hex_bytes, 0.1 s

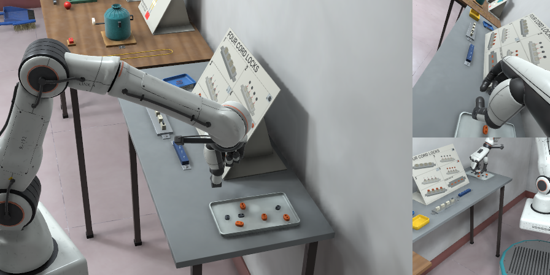R 37 1015 1364, 0 100 2, -3 -2 100, 5, tips 24 48 155, 26 86 156, 9 61 105, -14 57 93, -30 55 85. Base. Camera 1077, 1 55 84, 100 -1 0

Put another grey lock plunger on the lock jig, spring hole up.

7796CF81B7FB80782CF6F800800800800800800800800800800800800800800800800800800
